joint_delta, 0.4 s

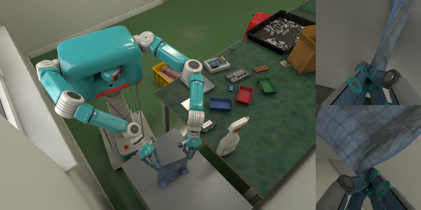R joints 106 12 -119 67 46 -35 113, 657 53 827, 76 25 -60, 61 3 79, 0, tips 0 -2 123, 6 0 128, 0 4 127, -7 0 128. L joints 75 44 -64 63 -96 61 -86, 670 218 818, 35 -28 -90, -48 -87 8, 0, tips 0 3 124, 8 0 128, 0 -6 128, -5 0 127. Torso joints 344. Camera 1002 -49 1756, -58 22 -79, 41 91 -5

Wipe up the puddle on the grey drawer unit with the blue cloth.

R501531488582463478548500t500528476i453500455m500453456r547500455 L466528483619437454600500t500470475i448500454m500549455r547500456 T502
